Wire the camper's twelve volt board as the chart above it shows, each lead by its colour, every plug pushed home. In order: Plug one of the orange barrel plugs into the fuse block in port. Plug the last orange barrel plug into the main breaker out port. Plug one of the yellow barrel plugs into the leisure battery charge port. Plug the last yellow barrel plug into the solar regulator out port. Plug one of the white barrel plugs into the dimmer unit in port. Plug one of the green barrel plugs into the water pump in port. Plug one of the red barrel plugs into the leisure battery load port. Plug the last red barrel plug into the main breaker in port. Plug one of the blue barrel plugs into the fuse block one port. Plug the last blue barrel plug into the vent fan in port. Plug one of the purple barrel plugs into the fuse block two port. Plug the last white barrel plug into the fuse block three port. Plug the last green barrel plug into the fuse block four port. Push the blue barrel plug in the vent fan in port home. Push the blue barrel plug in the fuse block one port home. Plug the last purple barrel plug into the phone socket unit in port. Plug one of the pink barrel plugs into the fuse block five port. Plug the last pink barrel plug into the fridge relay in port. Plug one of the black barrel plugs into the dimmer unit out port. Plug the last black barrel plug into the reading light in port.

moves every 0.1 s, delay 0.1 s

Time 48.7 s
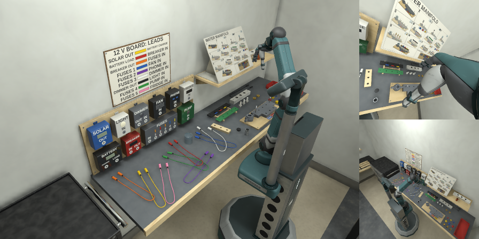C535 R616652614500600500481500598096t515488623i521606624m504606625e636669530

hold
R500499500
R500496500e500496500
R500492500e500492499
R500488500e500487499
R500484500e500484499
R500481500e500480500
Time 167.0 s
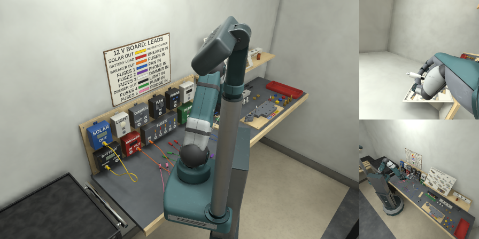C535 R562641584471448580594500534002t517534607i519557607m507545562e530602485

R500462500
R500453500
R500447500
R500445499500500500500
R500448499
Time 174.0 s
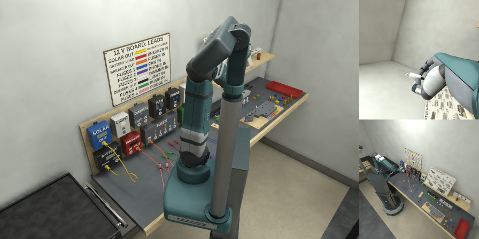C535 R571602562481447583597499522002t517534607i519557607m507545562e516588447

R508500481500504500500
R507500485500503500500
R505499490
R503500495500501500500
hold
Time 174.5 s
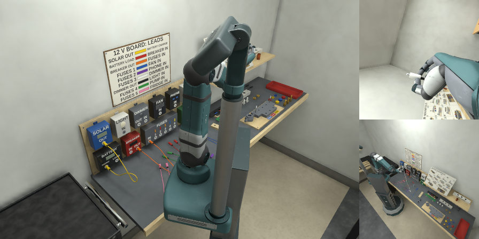C535 R574602555484448584598499518002t517534607i519557607m507545562e514588443

hold
hold
hold
hold
B499500502
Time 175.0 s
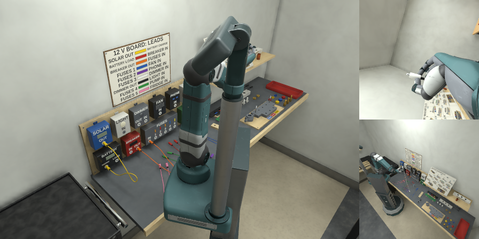C535 R574602555484448584598499518002t517534607i519557607m507545562e514588443

B496500510
B490500525
R501500500 B484499541
R501500500 B479499554
B475499563
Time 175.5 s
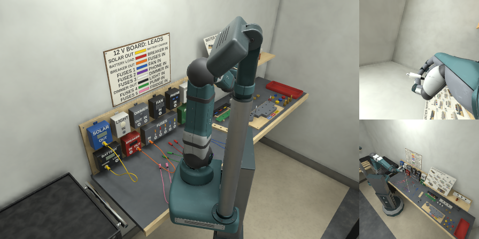C535 R567602559475448582596499528002t517534607i519557607m507545562e520588441

B472498570
B471498575
R500500500 B471498573
B472498569
B474498564
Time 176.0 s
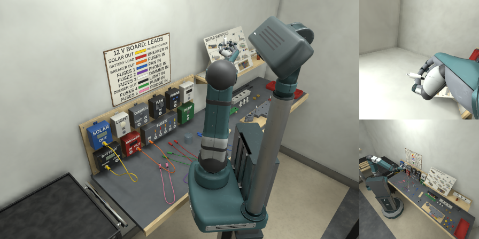C535 R547602563453448571584499555002t517534607i519557607m507545562e534588436

B478499555
B483499542
R499500500 B489499528
B494500514
R500499500 B493500503
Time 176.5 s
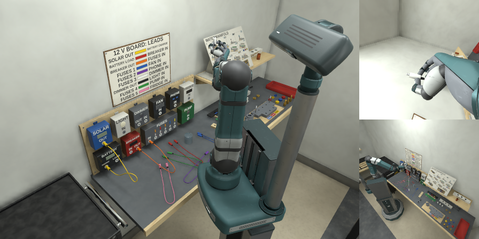C535 R539602563445448565577499564002t517534607i519557607m507545562e542588436

B483500500
R502500501 B468500500
B455500500
B446500500
B440500500
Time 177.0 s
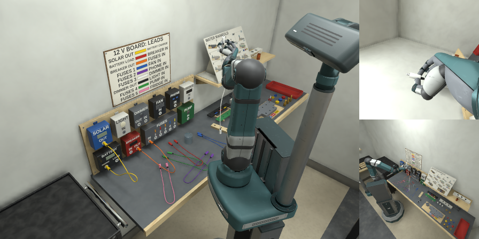C535 R560602569445448565577499564002t517534607i519557607m507545562e559588441

B439500500
B442500500
B449500501
B459500501
B473500500
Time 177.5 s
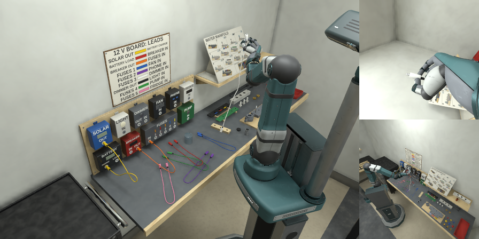C535 R584602576445447565577499564002t517534607i519557607m507545562e587588448

B488500500
hold
hold
hold
hold
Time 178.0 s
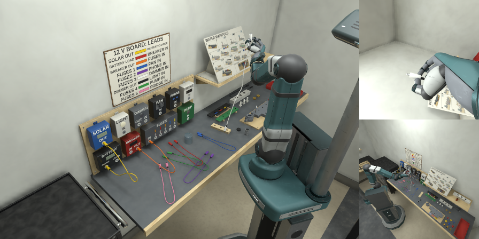C535 R586602576445448565577499564002t517534607i519557607m507545562e590588449

hold
hold
hold
hold
hold
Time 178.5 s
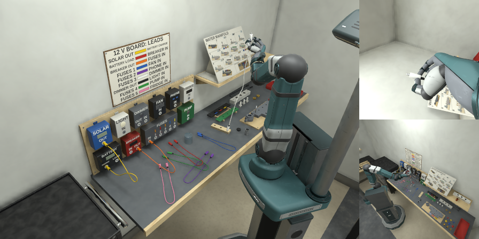C535 R587602576445448565577499564002t517534607i519557607m507545562e590588449

hold
R498500500
R496501499500499500500
R492502499500498500500
R488502498500497500500
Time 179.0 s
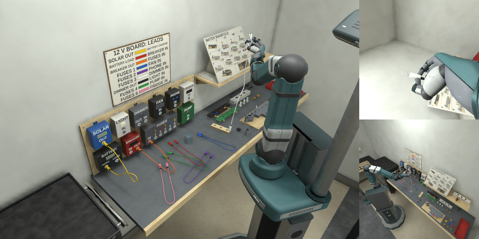C535 R584603576444447564576499565002t517534607i519557607m507545562e590588449

R483503498500496500500
R479504498500495500500
R473506498500494500500
R468507497500493500500
R461507495500491499500
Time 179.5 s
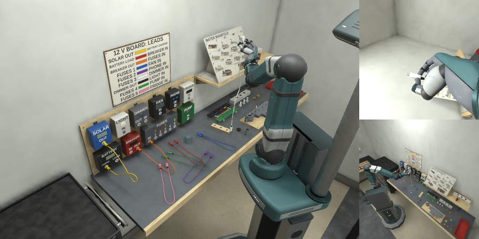C535 R571606575438447558568499573002t517534607i519557607m507545562e589588450

R455507493500490499500t500508496i501493496m500500501
R447508489500488500500
R440510485500486500500t501510495i502491495
R432511479500484500500t501512494i502490494
R426511472500482499500t501513493i502489493
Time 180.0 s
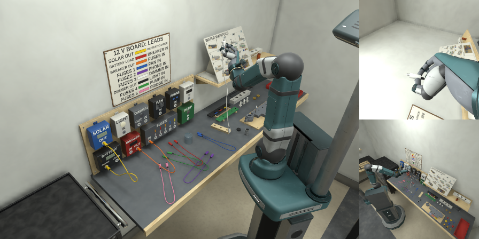C535 R541610567426447542549500587002t517534607i519557607m507545563e588588453

R422512464500481499500t502514492i503487492
R421512458501480499500t502516491i503486491
R421512451501479500500
R423512444500479500500
R427513437500479499500
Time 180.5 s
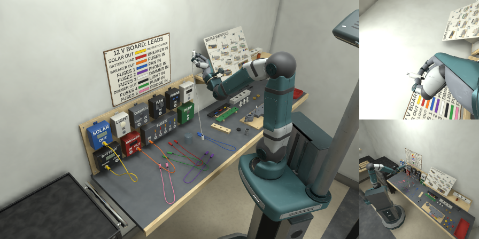C535 R506616546417447516519500598002t517534607i519557607m507545563e582589456

R433512432500479499500
R439512429500479499500
R445513428501480500500
R453512428501481500500
R460512430500482499500
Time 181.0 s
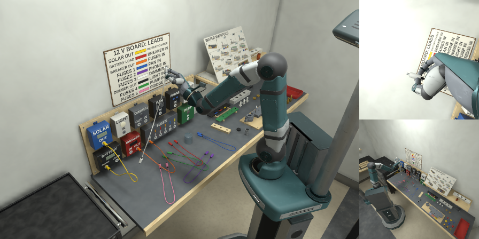C535 R476623511416447486484499599002t518534607i519557607m507545563e575590456

R468510435500484499500
R475509441501486500500
R481509449501488500500
R485508455501489500500
R488507461500491500500
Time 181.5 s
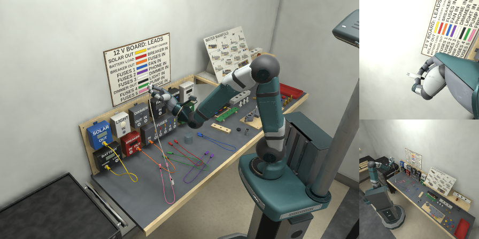C535 R464628483422447467462499592002t518534607i519557607m507545563e569591454

R491507466500492500500
R492505473501494500500
R492505479501495499500t501512494i502489494m500500499
R494509487t500507496i501493496
R498514496t500507497
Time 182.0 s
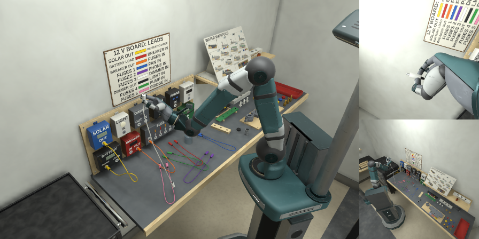C535 R461631470425448459453499588002t517534607i520557607m507545562e565592453

R506521510499502498500
R515529522498505494500
R520532534496508486500
R521533543494511479500t501508496
R521533548491512474500t501510495i502491495m500500501
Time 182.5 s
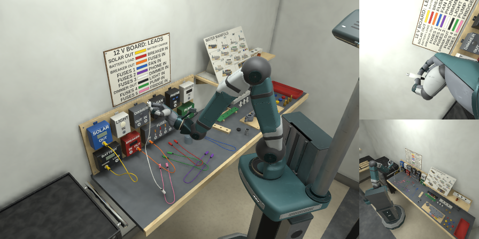C535 R467646483413461471464512592002t517534607i519557607m507545562e567592455

R521534551488512471500t501512494i502490494
R522537550487512472500t501513493i502489493
R523542548488512475500t501514492i502487492
R523548546489512480500t502516491i503486491
R523552544490511484500
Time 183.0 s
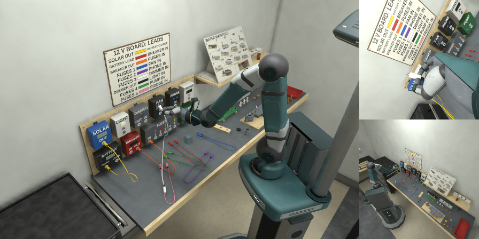C535 R479672510400502497498543590002t517534607i520557607m507545563e576589455

R517554543489510484500
R509554544487509483500
R493551546484508482500
R477548546481506480500
R468546546479505479500
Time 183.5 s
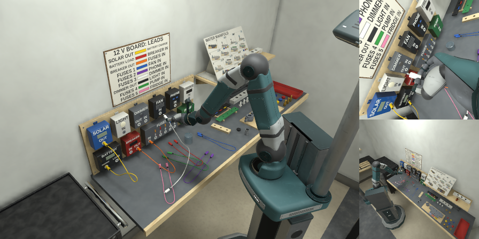C535 R477698530405530506524560576001t517534606i519557607m507545563e561596470

R466544545479505478500
R466542544479505479500
R466539543481505481500
R471531537486504486500
R476521529491503491500
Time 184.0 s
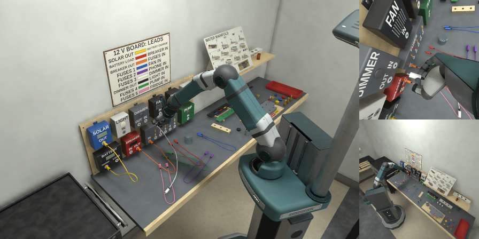C535 R458722553422563496553569548001t517534606i519557607m507545563e541617489

R483511520
R489506513499501499500
R494502507t502514493i502488493
Rt501510495i501491495m500500499
Rt501507497i500494497
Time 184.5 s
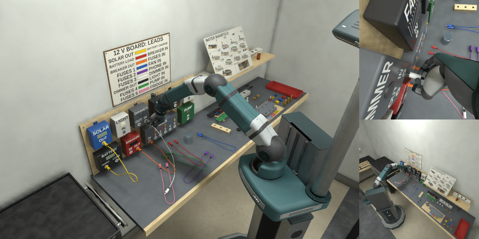C535 R454724558424564496556569546002t517534607i519557607m507545563e536626494

hold
hold
hold
R500500500498500498500
R499499501496500495500
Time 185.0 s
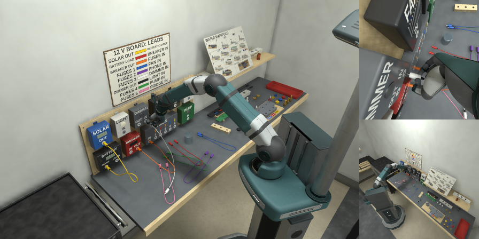C535 R454724558425566495557569545002t517534607i518557607m507545562e536626494

R498498502495501494500
R497498502495501495500
R497499502
R496499503
R496500504
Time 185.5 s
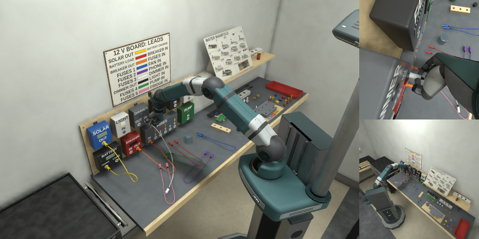C535 R453724559428569492561568541002t517534607i518557607m507545562e534631495

R496500504
Rt502509496i502492496m500500501
Rt503510495i502490494
Rt503512494i502489493
Rt503513493i502488493
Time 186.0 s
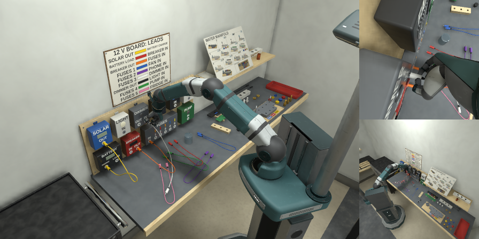C535 R452724560428569492561568541002t516534606i518557607m507545563e534632496

Rt503515492i503487492
Ri503486492
hold
hold
R497500503
R495500504
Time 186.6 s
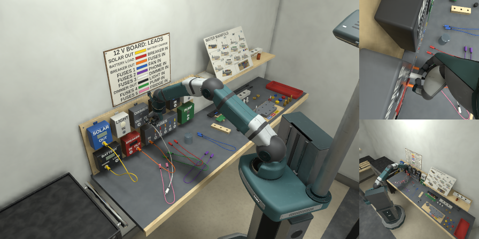C535 R452724560428569492561568541001t516535606i519557607m507545563e534632496

R493500505
R492500506
hold
R494499505
hold
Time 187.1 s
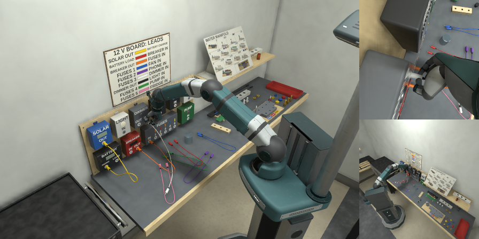C535 R451724561429569492561568540001t515535606i519557607m507545563e533634497

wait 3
R496501503
Rt506514492i503486491
hold
hold
R496501503
hold
hold
R497501502t503508497i501493496
Rt500501500i500499500
R498501501t500498500i500502500
